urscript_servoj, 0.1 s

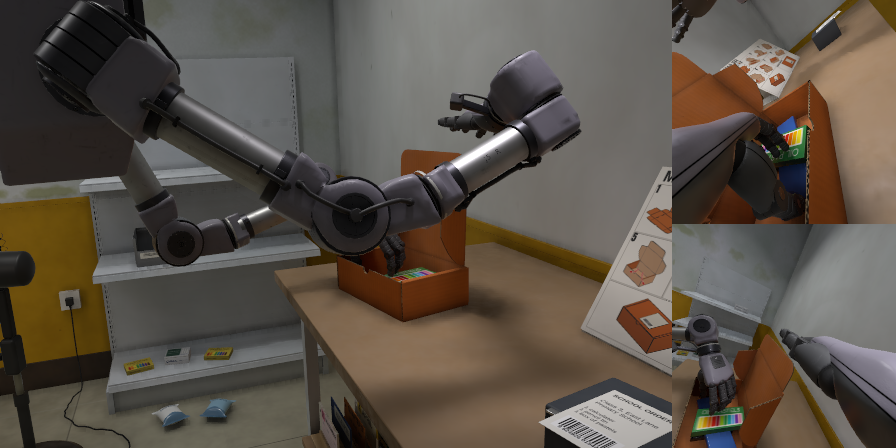R joints 47 18 67 -105 92 132, 606 -163 281, -2 48 -88, 48 77 42, 29, tips 59 102 75, 30 141 101, 5 152 103, -20 139 103, -44 120 89. L joints 17 -3 89 -147 76 121, 539 37 52, 17 -8 -98, -52 84 -16, 60, tips 15 -9 124, 24 -84 125, 5 -84 125, -14 -85 122, -36 -85 109. Torso joints 482. Base. Camera 7 -941 387, 40 89 -21, 91 -42 -5
servoj([0.8195, 0.3144, 1.1623, -1.8333, 1.6089, 2.3097]) # right
rq_move(177) # right
set_thumb([0.059, 0.102, 0.075]) # right
set_index([0.030, 0.141, 0.101]) # right
set_middle([0.005, 0.152, 0.103]) # right
set_ring([-0.020, 0.139, 0.103]) # right
set_little([-0.044, 0.120, 0.089]) # right
servoj([0.2962, -0.0609, 1.5603, -2.5719, 1.3321, 2.1115]) # left
rq_move(95) # left
set_thumb([0.015, -0.009, 0.124]) # left
set_index([0.024, -0.084, 0.125]) # left
set_middle([0.005, -0.084, 0.125]) # left
set_ring([-0.014, -0.085, 0.122]) # left
set_little([-0.036, -0.085, 0.109]) # left
set_torso([0.482])
set_base([0.000, 0.000, 0.0000])

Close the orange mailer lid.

servoj([0.8182, 0.3116, 1.1641, -1.8356, 1.6080, 2.3107]) # right
rq_move(181) # right
set_thumb([0.056, 0.104, 0.074]) # right
set_index([0.030, 0.142, 0.100]) # right
set_middle([0.005, 0.153, 0.102]) # right
set_ring([-0.020, 0.144, 0.098]) # right
set_little([-0.045, 0.124, 0.084]) # right
servoj([0.2923, -0.0641, 1.5543, -2.5975, 1.3387, 2.1083]) # left
rq_move(102) # left
set_index([0.024, -0.080, 0.125]) # left
set_middle([0.005, -0.085, 0.125]) # left
set_ring([-0.015, -0.085, 0.122]) # left
set_base([0.000, 0.000, -0.0001])
